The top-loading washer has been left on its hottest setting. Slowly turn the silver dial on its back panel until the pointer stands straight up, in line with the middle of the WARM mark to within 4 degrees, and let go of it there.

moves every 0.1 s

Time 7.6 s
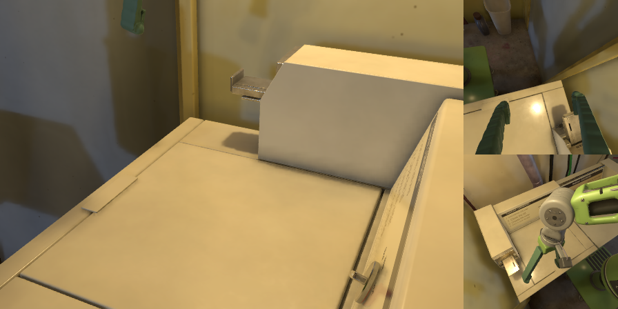C528 R469555488491595531551477583140e394438430

R500500500500500500460
R501501498499499499460
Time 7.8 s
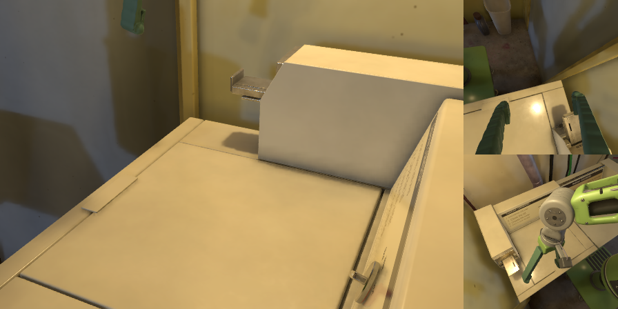C528 R469555487492595531551478583140e394438430

R502502495498498499460
R504506486493495497500
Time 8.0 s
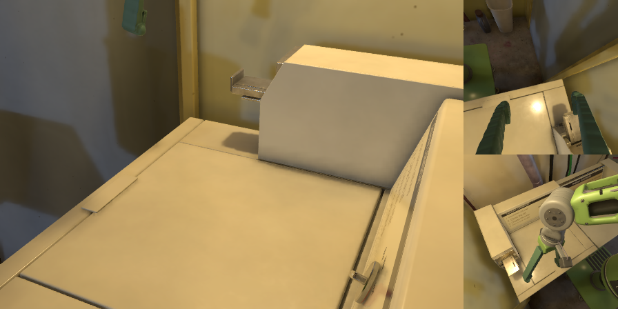C528 R470556486492596528549479585135e394438430

R508512475487490493460
R511515468483487491460
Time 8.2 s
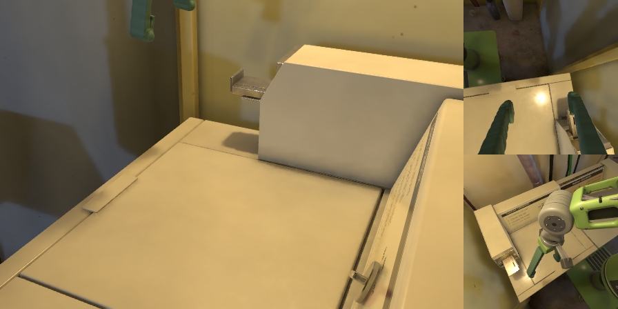C528 R471558481495598520542484589123e394438431

R512516463481485491460
R514517460480484492460
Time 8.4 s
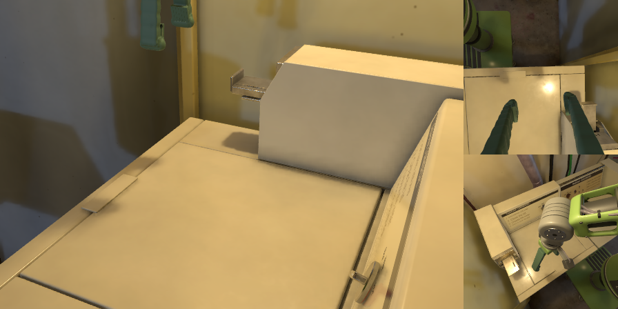C528 R475563471502600503528497596101e394438433

R515517460479483493460
R515516461478482493460
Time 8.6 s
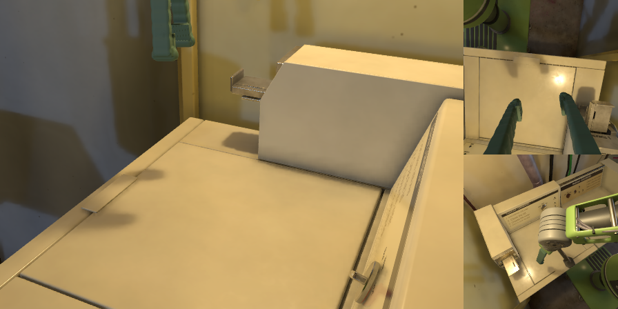C528 R478567462507599488515511598083e395440435

R515516461478482494460
R515516460478483495462
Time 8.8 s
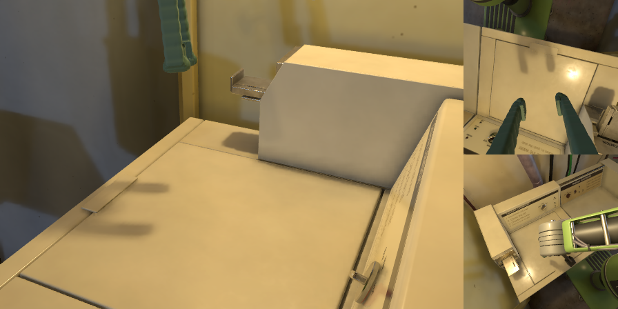C528 R482570453514595473502527596065e396441437

R516516460478483496500
R516516461478482497500
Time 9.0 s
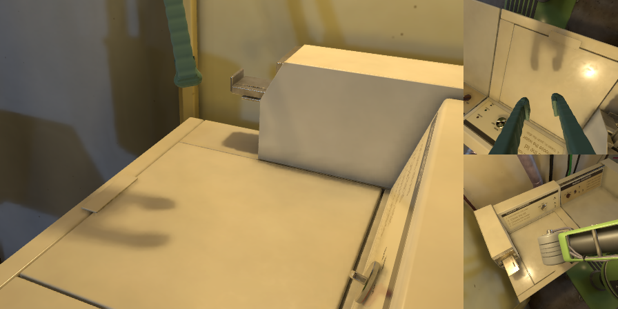C528 R485574444521590461491542590047e398443439

R516516462479481498500
R517516462479481499500
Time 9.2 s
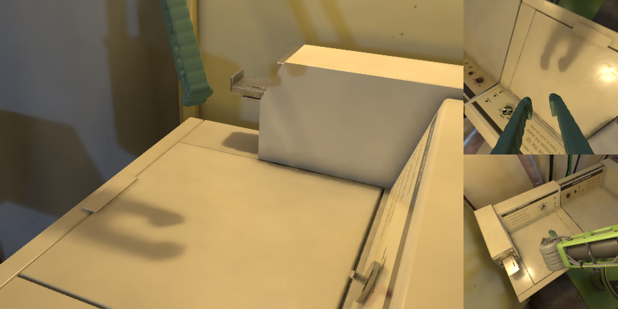C528 R489577436528583451478555581040e401445442

R518516462479482500500
R518515462479482501500
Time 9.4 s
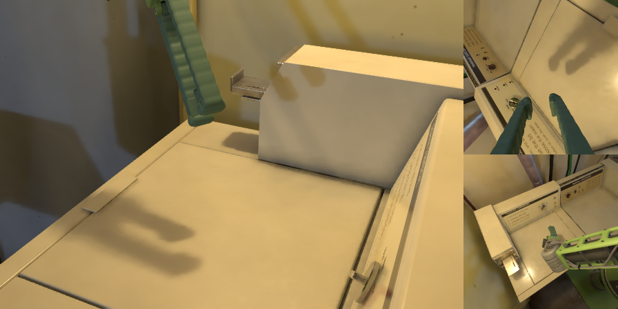C528 R493581428535574443468567567040e405449443

R518515462479481502500
R518516462480481502500
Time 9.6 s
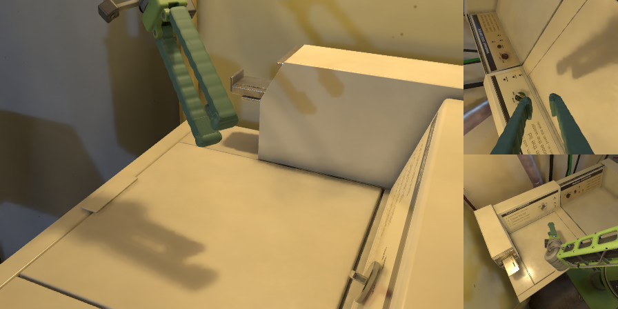C528 R497584419542566438457575551040e409452444

R519516462480481503500
R520516462481481503500
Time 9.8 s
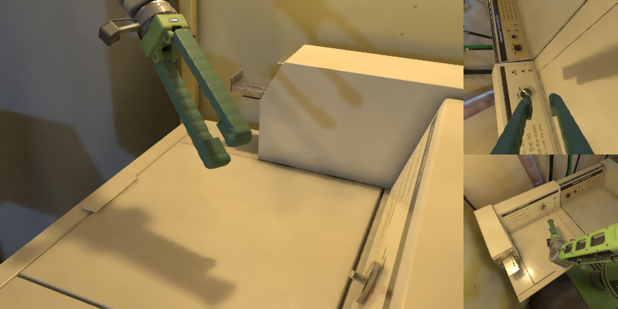C528 R501587413548560435451579537040e414457444

R521516463482481503500
R522516463482481504500
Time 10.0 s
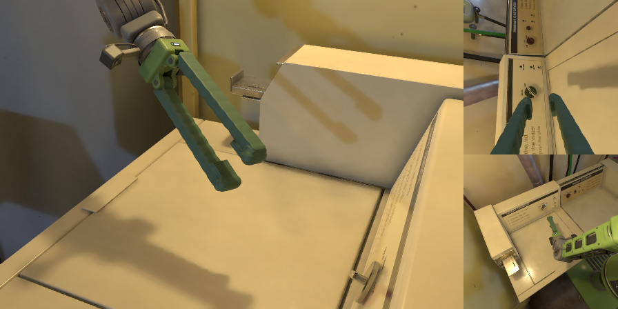C528 R507591403557550436444581514040e419461442

R523517463482481504500
R523517463483480503500
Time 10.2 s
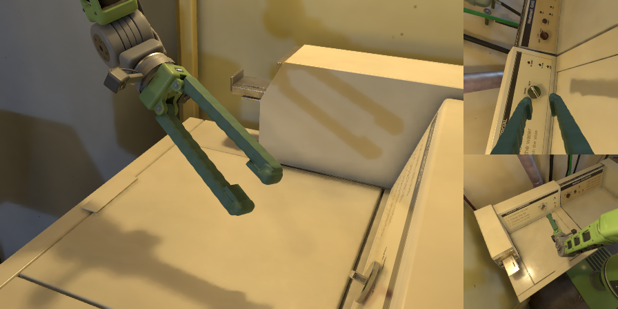C528 R512595395565544438440580494040e425467438

R525517464485480502500
R526517467487480501500
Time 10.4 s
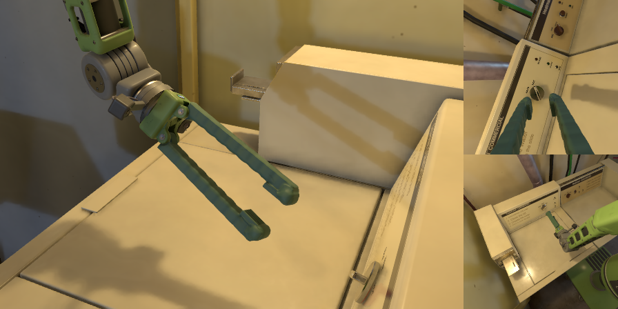C528 R518599387573539444441577477040e431472431

R527516470488480500500
R525513476491483499500
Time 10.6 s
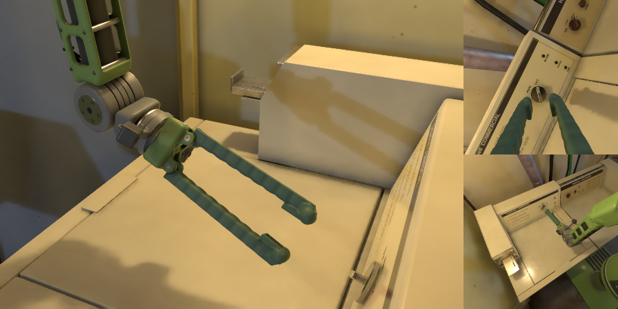C528 R524603381581535452445575462040e436478422

R521510482494486498500
R514506490496490498500
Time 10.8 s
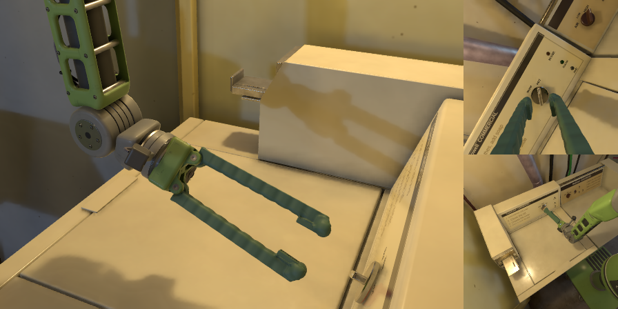C528 R528604378585532458450574454040e439483414

R507503495498495498500
R502501498
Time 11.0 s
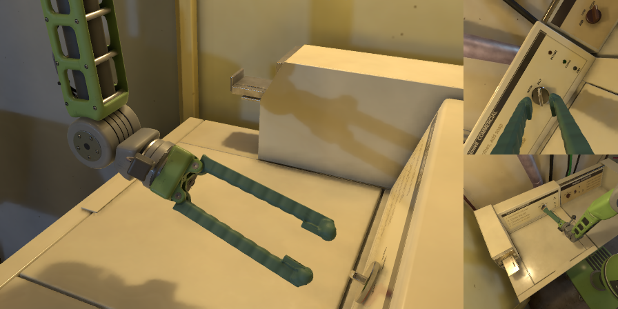C528 R529605378587530460452574452040e440485411

hold
R500500499
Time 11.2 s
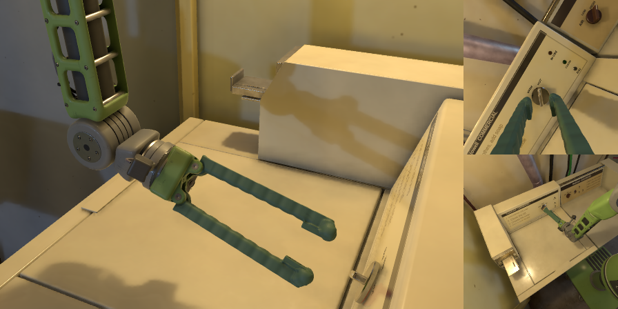C528 R529605377587530460452574452040e440485410

hold
hold
R503501499
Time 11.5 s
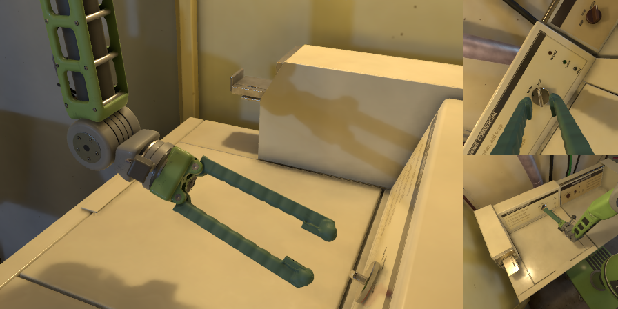C528 R529605377587530460453574452040e440485410

R508502496499500500500
R514505493
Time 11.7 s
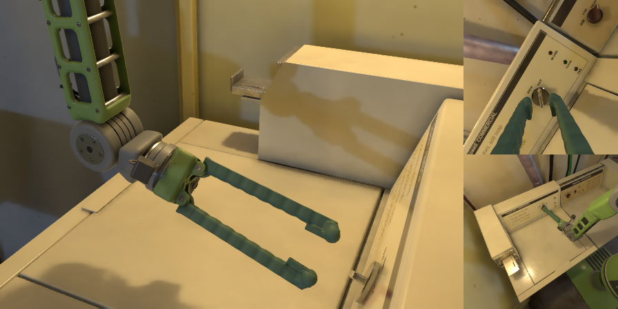C528 R531605376587530460453574452040e441486410

R519507491499499499460
R519507491
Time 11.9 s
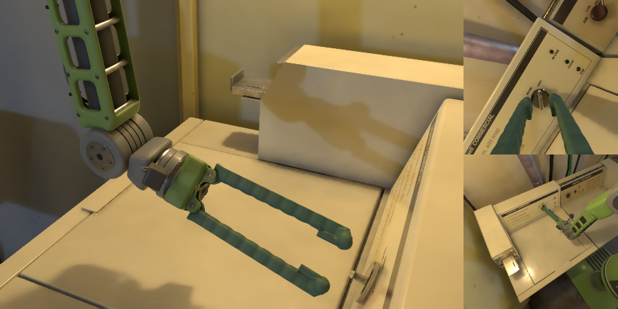C528 R535607375587529460453574451040e442489408

R516506491
R511503495
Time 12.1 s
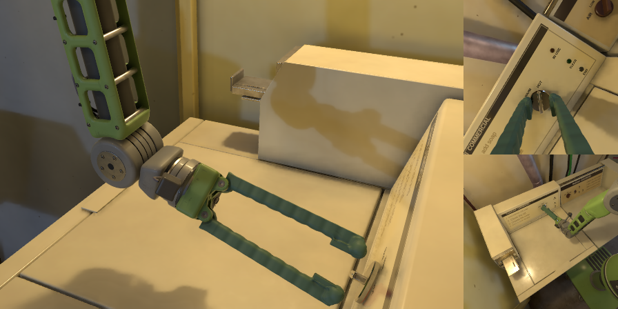C528 R539608373587528460454574451038e443491407

R506502498
R502501499
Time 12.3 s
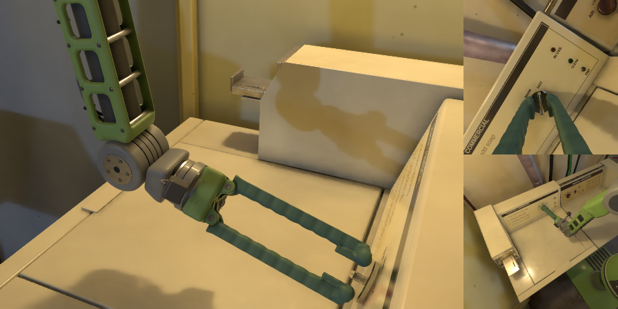C528 R541609372587529460454574451022e443492406

hold
hold
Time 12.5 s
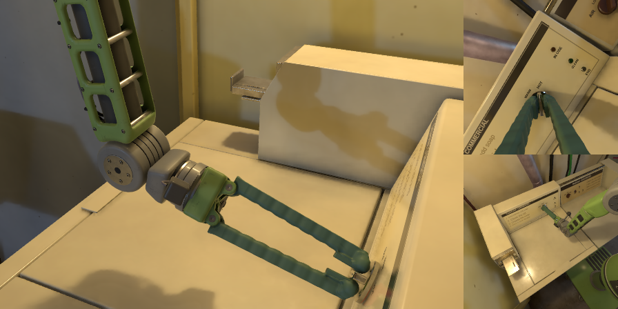C528 R541609372587529461454574451010e443492406

R500500500
R500500500499500501500
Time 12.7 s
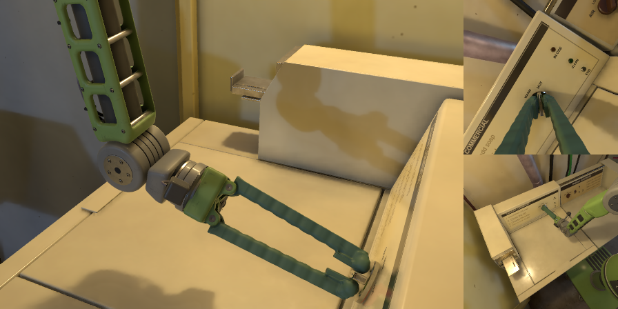C528 R541609372587529461454574451009e443492406

R500500500497500501500
R500500500495499502500
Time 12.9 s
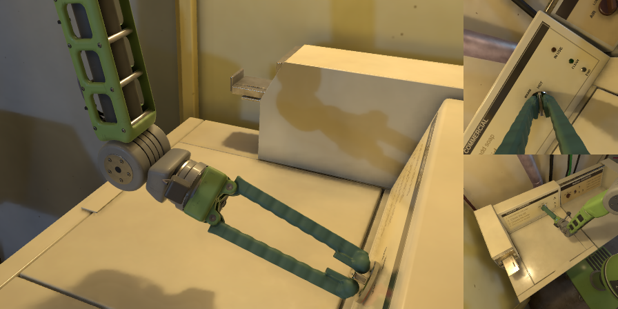C528 R541609372587529460453572449009e443492406

R500500500494498503500
R500500500493498503500
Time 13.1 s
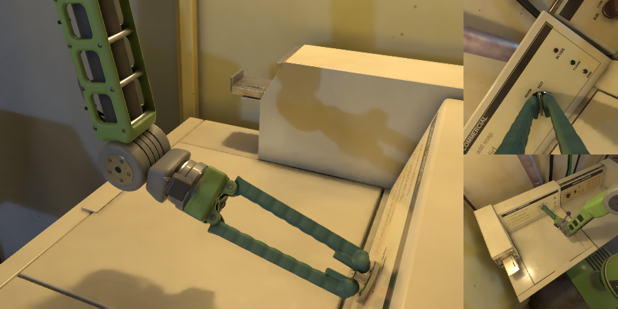C528 R541609372587529460452569446009e443492406

R500500500492497503500
R500500500492497504500
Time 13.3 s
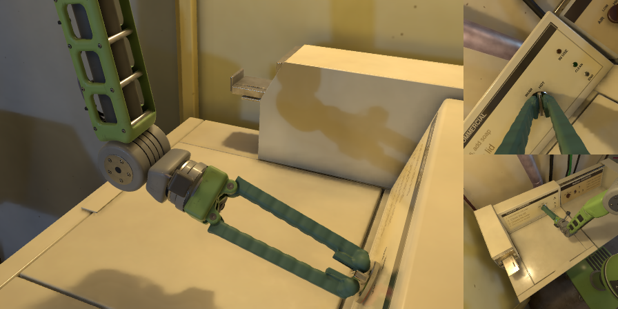C528 R541609372587528460452565441009e443492406

R500500500493498504500
R500500500493498503500
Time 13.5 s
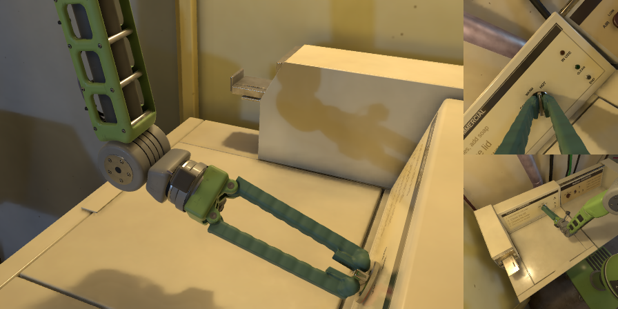C528 R541609372587529460451560437009e443492406

R500500500493497503500
R500500500493497503500
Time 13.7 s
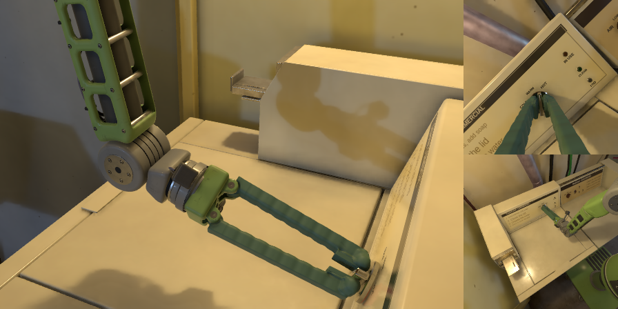C528 R541609372587528460451556433009e443492406

R500500500492498504500
R500500500492498504500
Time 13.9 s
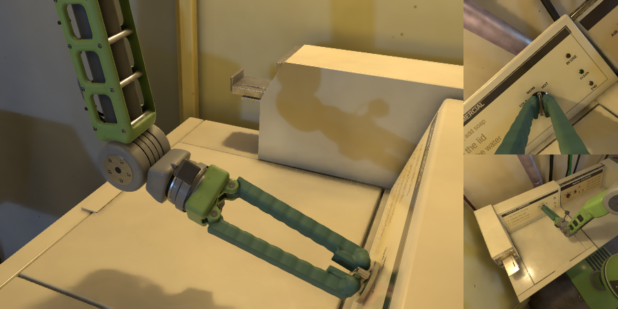C528 R541609372587529460451550429009e443492406

R500500500493498503500
R500500500493497503500
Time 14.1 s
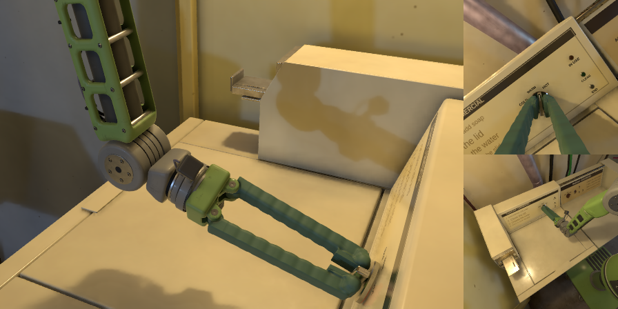C528 R541609372587529460451546426009e443492406

R500500500493497503500
R500500500493498503500
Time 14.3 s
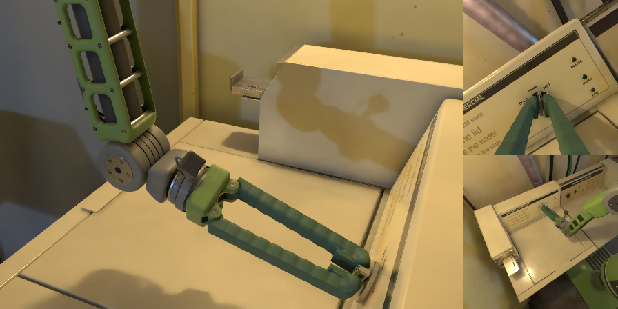C528 R541609372587528460452540422009e443492406

R500500500493498504500
R500500500492497504500
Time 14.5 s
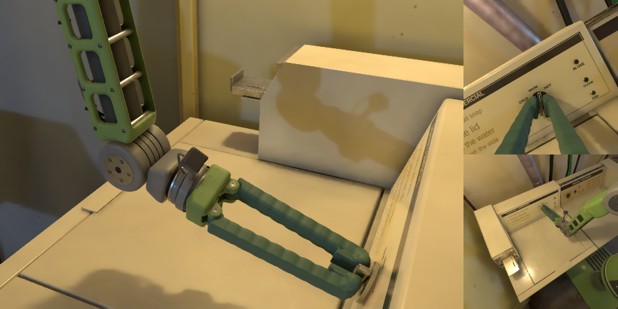C528 R541609372587528460452536420009e443492406

R500500500492497503500
R500500500493498503500
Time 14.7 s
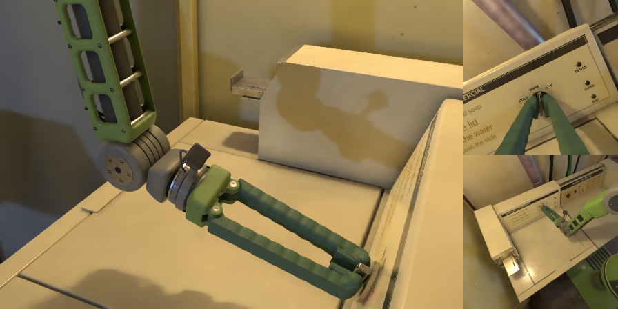C528 R541609372587528460453528417009e443492406

R500500500493498503500
R500500500493498504500
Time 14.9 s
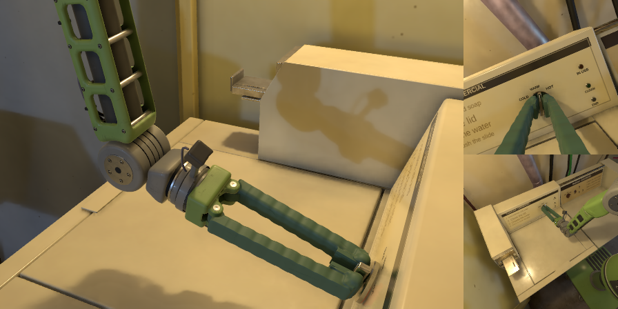C528 R541609372587528460453525415009e443492406

R500500500493498504500
R500500500493497504500
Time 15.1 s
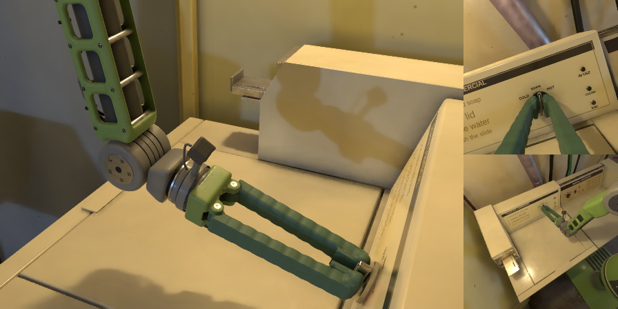C528 R541609372587529460454517413009e443492406

R500500500493497503500
R500500500493498503500
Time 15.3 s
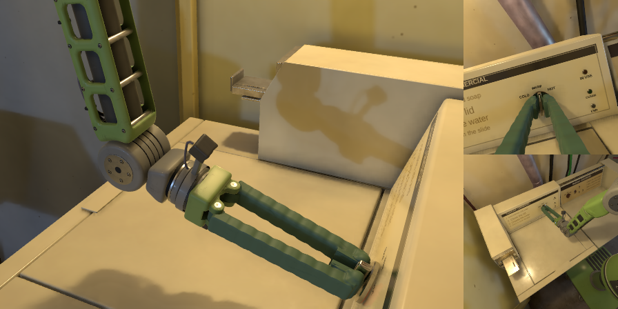C528 R541609372587529460455513411009e443492406

R500500500493498503500
R500500500494498503500
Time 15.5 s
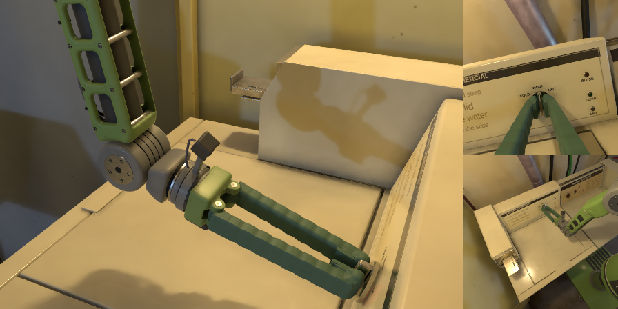C528 R541609372587529460457507410009e443492406

R500500500495498502500
R500500500496499502500
